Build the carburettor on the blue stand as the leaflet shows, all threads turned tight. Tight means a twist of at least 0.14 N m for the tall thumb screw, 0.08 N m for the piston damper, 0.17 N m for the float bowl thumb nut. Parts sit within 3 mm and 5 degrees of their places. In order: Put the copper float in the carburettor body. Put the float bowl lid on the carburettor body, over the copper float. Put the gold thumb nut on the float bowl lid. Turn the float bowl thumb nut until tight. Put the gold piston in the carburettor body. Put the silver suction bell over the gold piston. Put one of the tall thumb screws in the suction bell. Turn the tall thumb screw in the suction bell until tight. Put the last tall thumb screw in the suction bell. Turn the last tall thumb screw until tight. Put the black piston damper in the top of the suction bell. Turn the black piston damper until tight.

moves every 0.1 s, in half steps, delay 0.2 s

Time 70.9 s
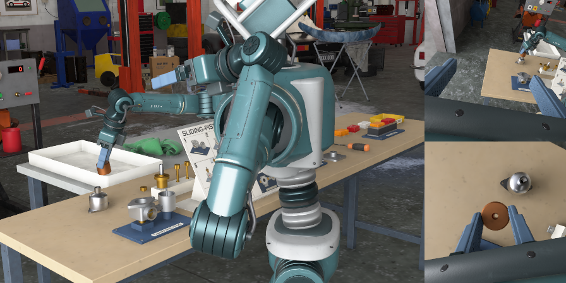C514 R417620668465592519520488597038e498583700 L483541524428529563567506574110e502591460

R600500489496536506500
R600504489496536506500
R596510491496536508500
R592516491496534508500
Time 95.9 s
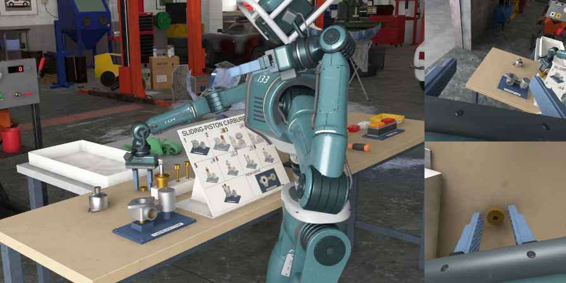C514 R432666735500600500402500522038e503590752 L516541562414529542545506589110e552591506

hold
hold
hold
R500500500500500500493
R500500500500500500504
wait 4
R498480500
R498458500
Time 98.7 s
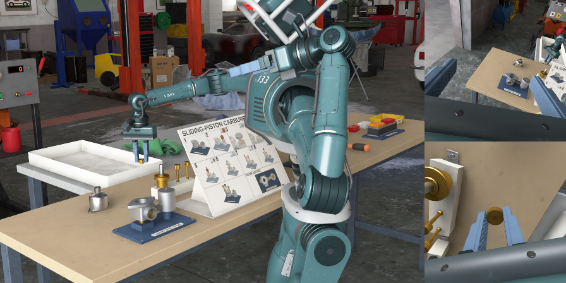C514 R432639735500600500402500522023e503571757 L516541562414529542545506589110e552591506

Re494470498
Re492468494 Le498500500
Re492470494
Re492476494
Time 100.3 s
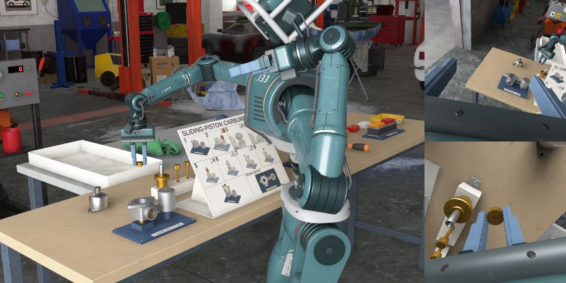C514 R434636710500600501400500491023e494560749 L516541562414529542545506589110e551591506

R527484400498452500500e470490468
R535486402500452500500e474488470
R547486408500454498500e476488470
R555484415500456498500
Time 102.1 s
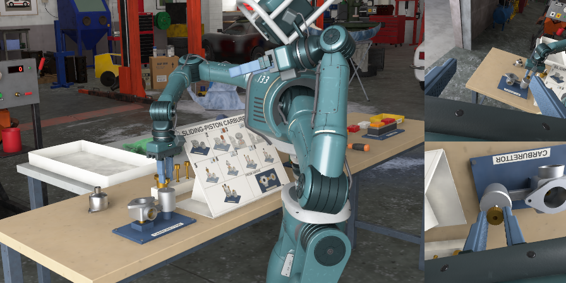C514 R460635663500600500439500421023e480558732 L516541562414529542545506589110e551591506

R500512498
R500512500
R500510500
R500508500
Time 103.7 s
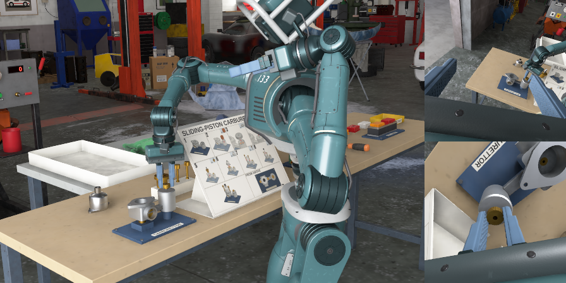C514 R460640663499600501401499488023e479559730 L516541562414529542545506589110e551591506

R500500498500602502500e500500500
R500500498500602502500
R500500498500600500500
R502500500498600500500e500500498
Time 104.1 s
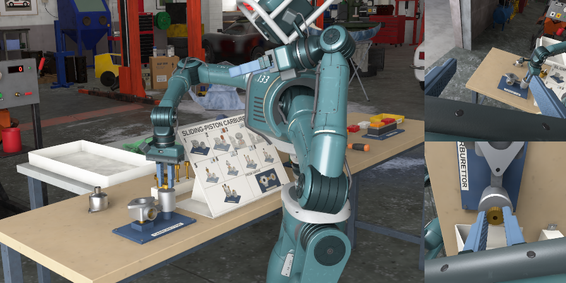C514 R460640663499600501420499560023e479560731 L516541562414529542545506589110e552591506

R502502500500600502500
R502502500500600500504
R502500498500602500500
R502500498500602500500
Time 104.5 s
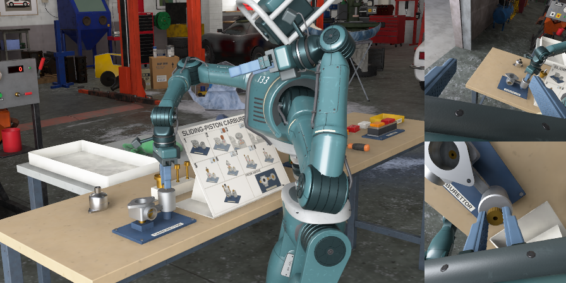C514 R460640663499600501484499599022e480560731 L516541562414529542545506589110e552591506

R502500498498602500500e500500500
R502500498500602500500
R502500498500600502500
R502500498500600502500
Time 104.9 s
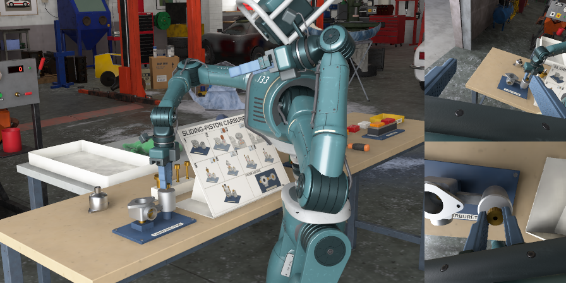C514 R460640663499600501557500582022e479561731 L516540562414529542545506589110e551591506

R500500498498594500500e500504498
R500500498498558500500
R500500498500520500500
hold
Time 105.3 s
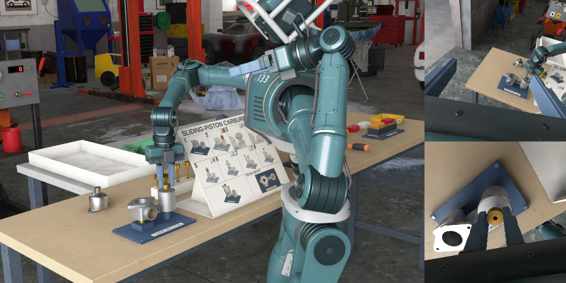C514 R460640663499600501597501526022e480562731 L516541562414529542545506589110e551591506

R500500496498500500500
hold
R500500500500500500500
hold
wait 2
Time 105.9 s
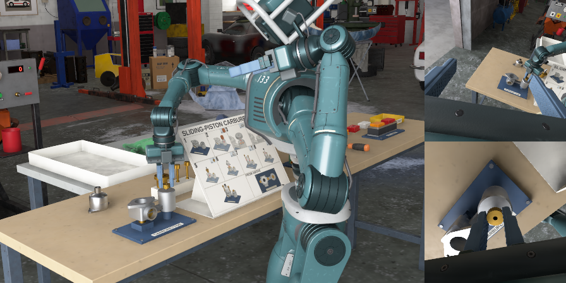C514 R460640663499600501598501522022e480562731 L516541562414529542545506589110e551591506

R500500500500500500511
hold
hold
hold
R500500500500496500500
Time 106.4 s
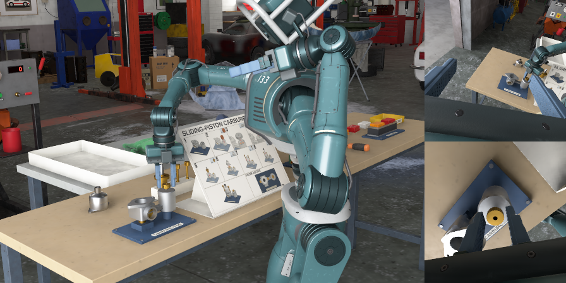C514 R460640663499600501598501522033e480562731 L516541562414529542545506589110e551591506

R500500498500464500500
R500498498500424500500
R500498498500404498500
R500500500500400498500e500494500
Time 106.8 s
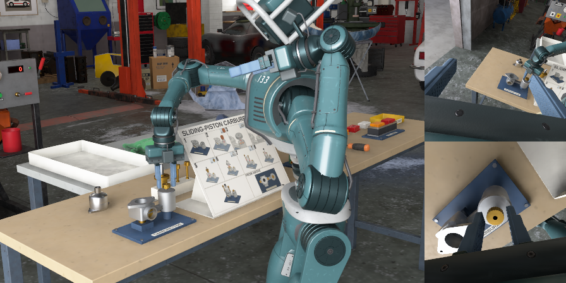C514 R460640663499600501587501549033e480562731 L516541562414529542545506589110e551591506

R500502500498398500500
R500500500498398500500
R500500500500398500500
R500500500500398500500e498492496
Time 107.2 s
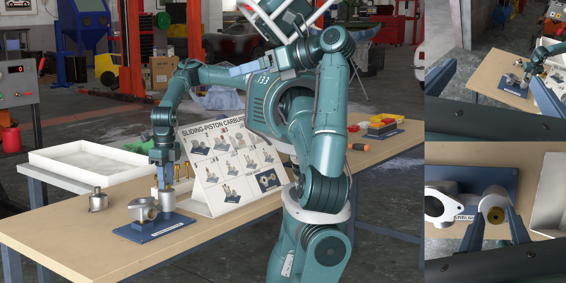C514 R460640663499600500529500596033e480561731 L516541562414529542545506589110e552591505

R500500500500398500500
R500500500500398500500
R500502500500396498500
R500500500500398500500
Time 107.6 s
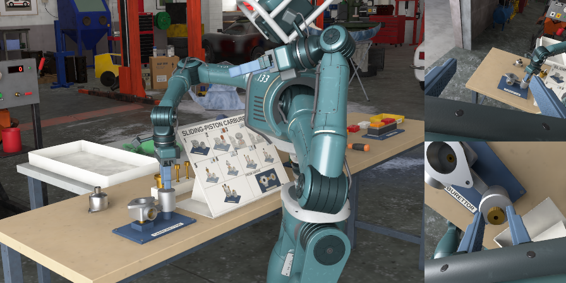C514 R460640663499600500454499589033e479560731 L516541562414529542545506589110e551591506

R500500500500398500500
R500500500500398500500e500494498
R500500500500398500500
R500498500500398500500
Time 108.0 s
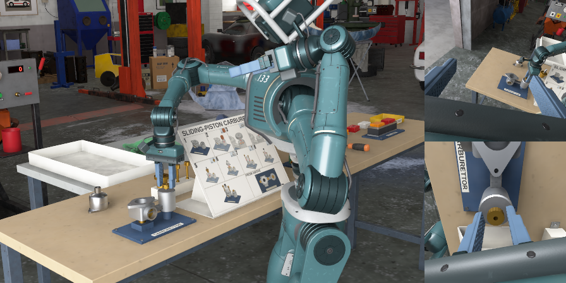C514 R460640663499600500405499531033e479560731 L516541562414529542545506589110e551591506

R500498500500398498500
R500500500500398498500e498494496
R500500500500398500500
R500500500500398500500
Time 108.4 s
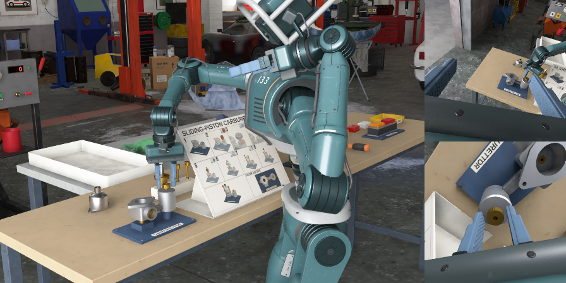C514 R460640663499600500410500456033e479560730 L516541562414529542545506589110e551591506

R500502500500398500500
R500500500500398500500
R500500500500398498500e500492500
R500500500500400498500
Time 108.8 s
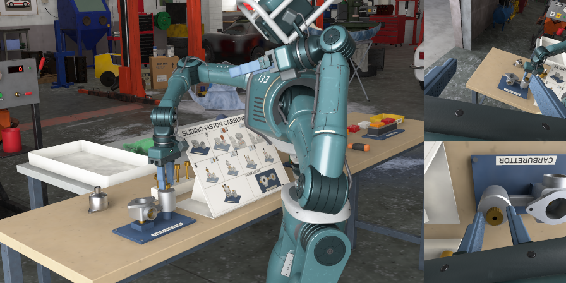C514 R460640663499600500467500406033e479560731 L516541562414529542545506589110e551591506

R500500500500432500500
R500500500500474500500
hold
R500500500500500500484
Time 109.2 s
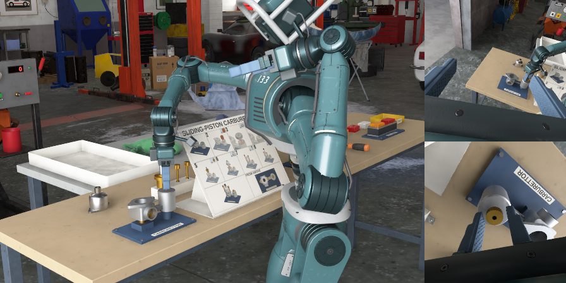C514 R460640663499600500516500401033e479559730 L516541562414529542545506589110e551591506

hold
hold
hold
R500500498500504500500
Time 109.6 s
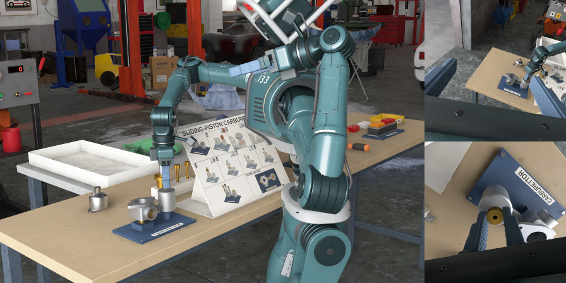C514 R460640663499600500516500401022e479559730 L516541562414529542545506589110e551591506

R500500498500536500494
R500500498500576500500
R500500498500596500500e500496500
R500500498500602500500
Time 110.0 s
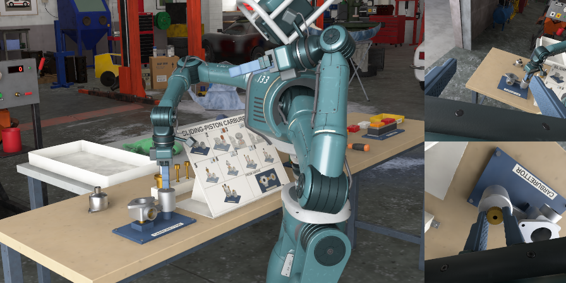C514 R460640663499600500488500401022e479559730 L516541562414529542545506589110e551591506

R500500498500604502500
R500500498500604502500
R500500498500602500500
R500500498500602500500e500500502
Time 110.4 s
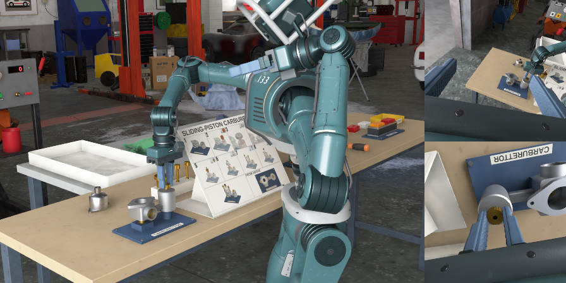C514 R460640663499600501422500437022e479559730 L516541562414529542545506589110e551591506

R500500498500604502500
R500500498500604502500
R500500498500602500500e500500500
R500500498500602502500
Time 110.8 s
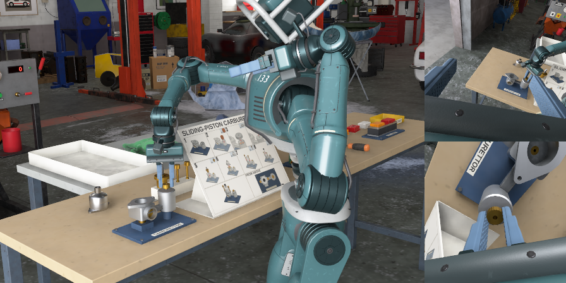C514 R460640663499600501401499510022e479560731 L516541562414529542545506589110e551591506

R500500498500602502500
R500500498500602502500
R500500498500602502500e500500500
R500500498500602502500
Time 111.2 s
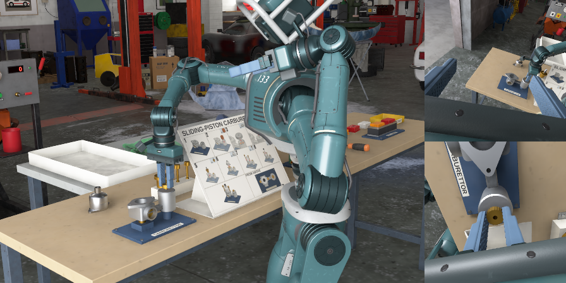C514 R460640663499600501436499576022e480561731 L516541562414529542545506589110e551591506

R500500498500602502500
R500500498500602500500
R500500498500602500500e500500500
R500500498500604502500
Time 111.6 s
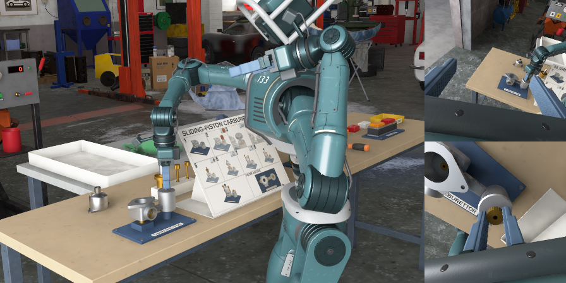C514 R460640663499600500507500600022e480561731 L516541562414529542545506589110e551591506

R500500498500602502500
R500500498500602500500
R500500498500602500500e500498502
R500500500500600502500
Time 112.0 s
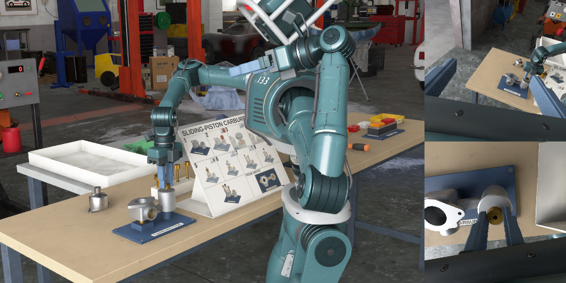C514 R460640663499600501575500566022e480562731 L516540562414529542545506589110e552591505

R500500500500568500500
R500500500500528500500
hold
hold
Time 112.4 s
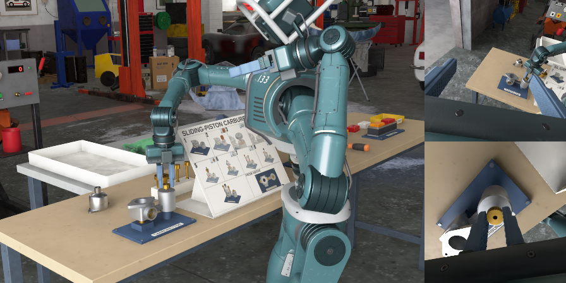C514 R460640663499600501598501522022e480562731 L516541562414529542545506589110e551591506

R500500500500500500511
hold
hold
hold
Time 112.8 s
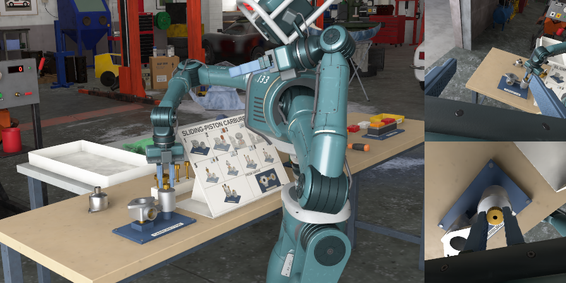C514 R460640663499600501598501522032e480562731 L516541562414529542545506589110e551591506

R500500500500496500500
R500500500500464500500
R500500500500424500500
R500500500500404500500
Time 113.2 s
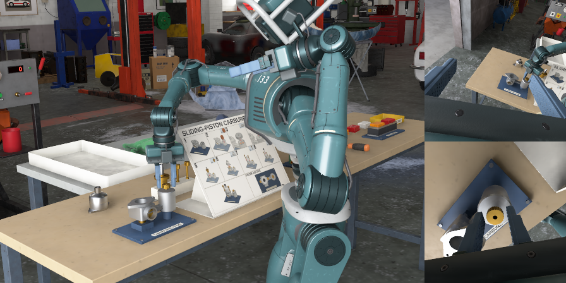C514 R460640663499600501595501532033e480562731 L516541562414529542545506589110e551591506

R500500500500398500500e500492500
R500500500500398498500
R500500500500398498500
R500500500500398500500
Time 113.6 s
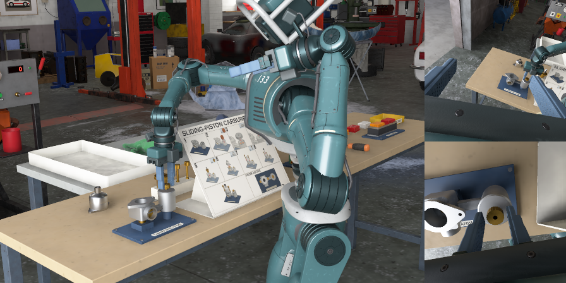C514 R460640663499600501547500588033e480561731 L516541562414529542545506589110e551591506

R500500500500398500500
R500500500500398500500e500492500
R500500500500398500500
R500500500500398500500
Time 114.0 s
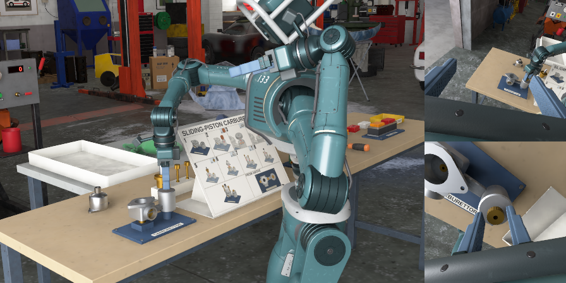C514 R460640663499600501472499596033e479561731 L516541562414529542545506589110e551591506

R500500500500398498500
R500500500500398498500e500494500
R500500500500398500500
R500500498500396500500
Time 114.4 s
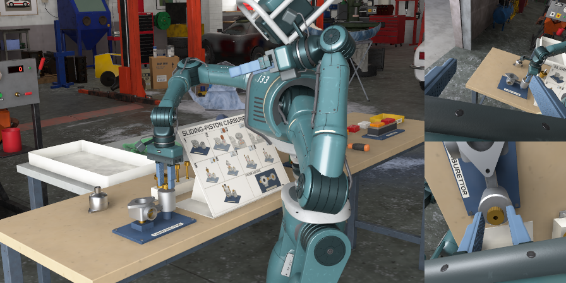C514 R460640663499600501413499550033e479560731 L516541562414529542545506589110e551591506

R500500500500398498500
R500500500500398498500e500494500
R500500500500398500500
R500500500500398500500
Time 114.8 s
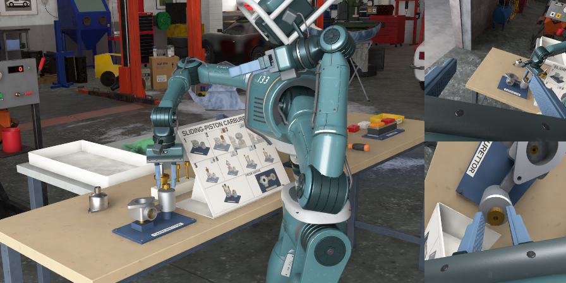C514 R460640663499600501403499474033e479560730 L516541562414529542545506589110e552591506

R500500500500398498500
R500500500500398498500e500492500
R500500500500398500500
R500500500500398500500
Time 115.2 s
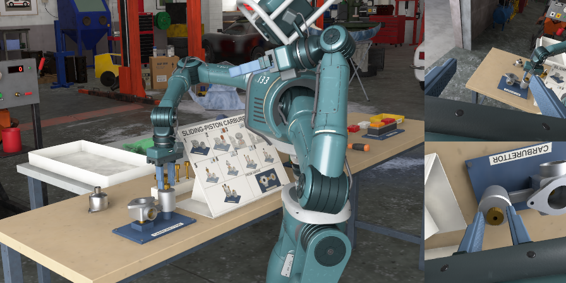C514 R460640663499600501449500414033e479559730 L516541562414529542545506589110e552591506

R500500500500400498500
R500500500500434498500
R500500500500474500500
hold
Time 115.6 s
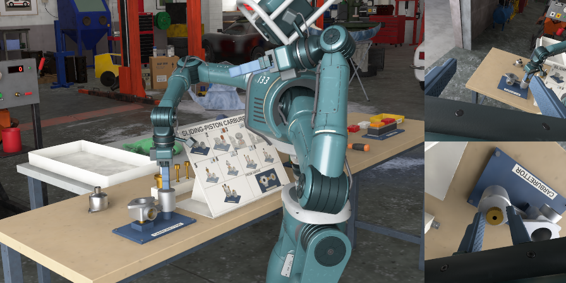C514 R460640663499600500514501401033e479559730 L516541562414529542545506589110e552591506

R500500500500500500484
hold
hold
hold
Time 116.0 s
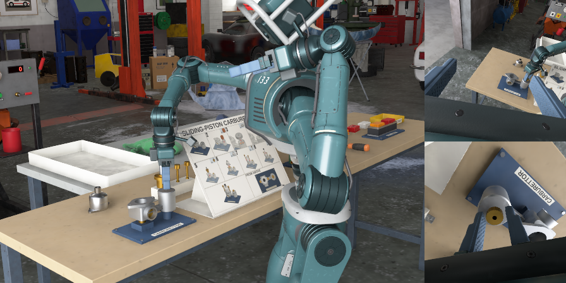C514 R460640663499600501516501401023e479559730 L516541562414529542545506589110e552591506

R500500498500502500500
R500500498500534500494
R500500498500576500500e500496502
R500500498500598500500
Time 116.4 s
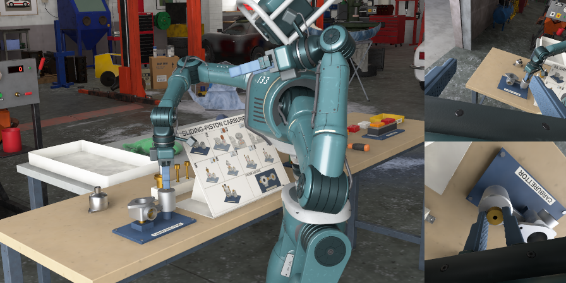C514 R460640663499600501506501400022e479559730 L516541562414529542545506589110e552591506

R500500498500602502500
R500500498500602502500
R500500498500604500500e500500500
R500500498500604500500
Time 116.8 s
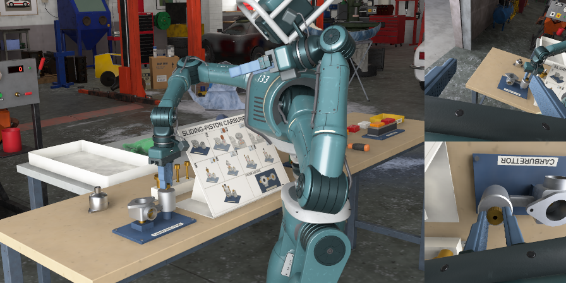C514 R460640663499600501436500423022e479560730 L516541562414529542545506589110e551591506

R500500498500602502500
R500500498500602502500
R500500498500602502500e500498500
R500500498500602502500
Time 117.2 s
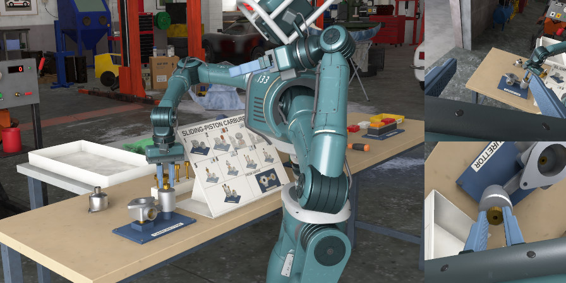C514 R460640663499600501400499490022e479560731 L516541562414529542545506589110e551591506

R500500498500602502500
R500500498500602502500
R500500498500602502500e500502500
R500500498500604502500
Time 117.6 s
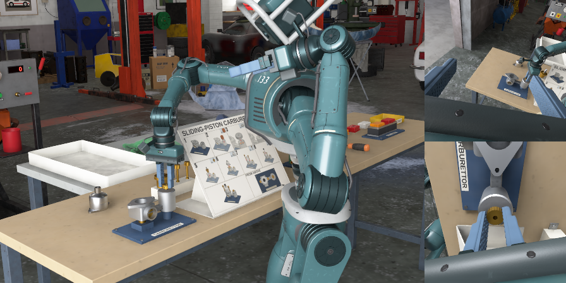C514 R460640663499600501422499562022e479561731 L516541562414529542545506589110e551591506

R500500498500602502500
R500500498500602502500e500498500
R500500498500602502500
R500500498500602502500
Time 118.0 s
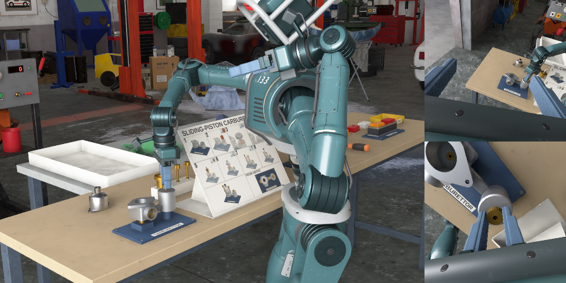C514 R460640663499600500488500599022e480561731 L516541562414529542545506589110e552591505

R500500498500602500500
R500500498500602500500e500498502
R500500498500604502500
R500500498500604500500
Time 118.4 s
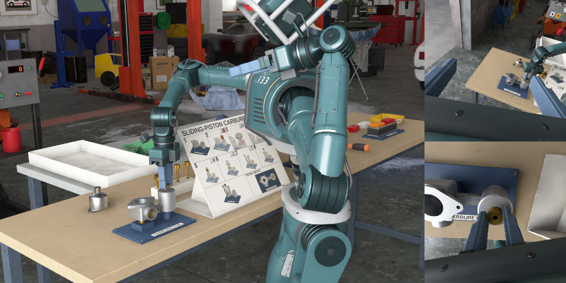C514 R460640663499600500561500580022e480561731 L516540562414529542545506589110e551591506

R500500498500598500500
R500500498500568500500
R500500498500528500500
hold
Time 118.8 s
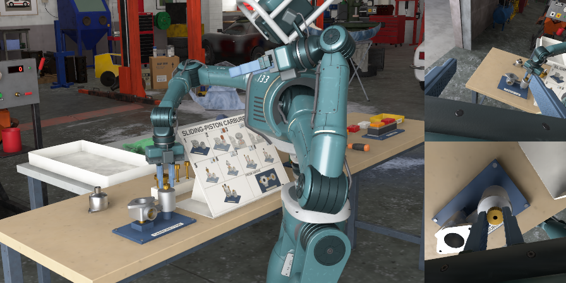C514 R460640663499600501597501524022e480562731 L516541562414529542545506589110e551591506

hold
R500500498500498500511
hold
hold
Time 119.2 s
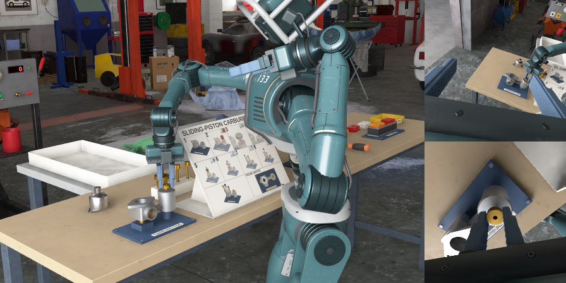C514 R460640663499600501598501522023e480563731 L516541562414529542545506589110e551591506

hold
R500500502500498500500
R500500502500466500500
R500500500500424500500e500492500
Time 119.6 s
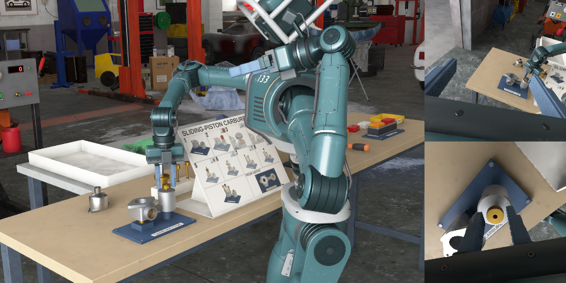C514 R460640663499600501597501523033e480563731 L516541562414529542545506589110e551591506

R500500500500402500500
R500500500500398500500
R500500500500398500500
R500500500500398498500e500494500
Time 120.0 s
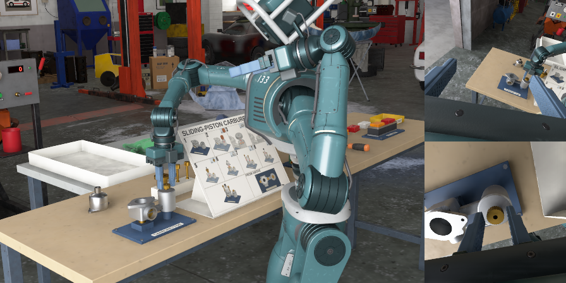C514 R460640663499600501563500578033e480562731 L516541562414529542545506589110e551591506

R500500500500398498500
R500498500500398500500
R500500500500398500500e500494500
R500500500500398500500
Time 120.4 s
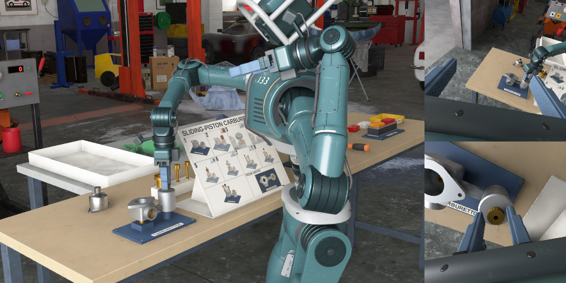C514 R460640663499600501491499600033e480561731 L516541562414529542545506589110e552591505

R500500500500398500500
R500500500500396500500
R500500500500398498500e498494496
R500500500500398498500
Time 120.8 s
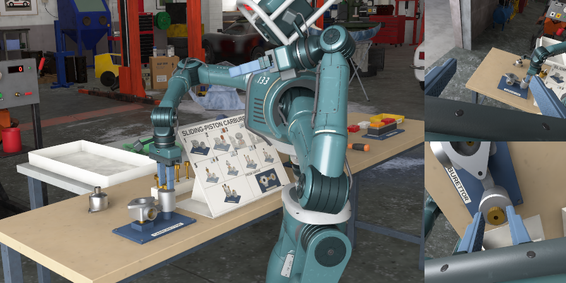C514 R460640663499600501424499564033e479561731 L516541562414529542545506589110e552591505

R498500500500398500500
R500500500500398500500
R500500500500398500500e500494500
R500500500500398498500
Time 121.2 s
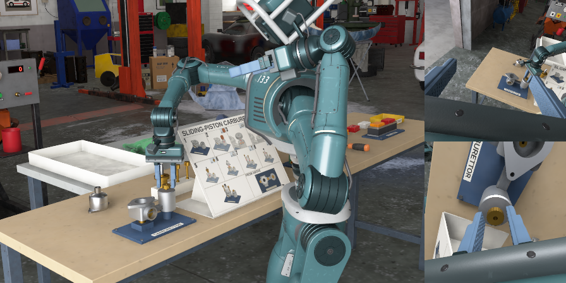C514 R460640663499600501400499493033e479560730 L516541562414529542545506589110e551591506

R500500500500398498500
R500500500500398498500
R500500500500398500500
R500500500500398500500e500494500
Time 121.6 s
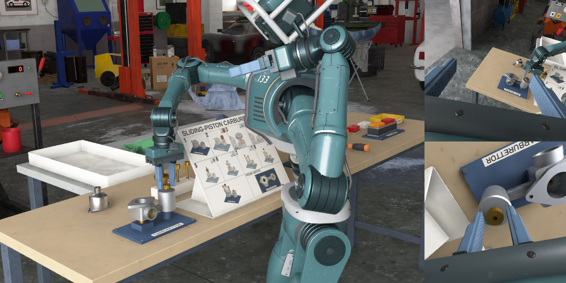C514 R460640663499600501434500425033e479560730 L516541562414529542545506589110e551591506

R500500500500398500500
R500500500500400498500
R500500500500432498500
R500500500500474500500
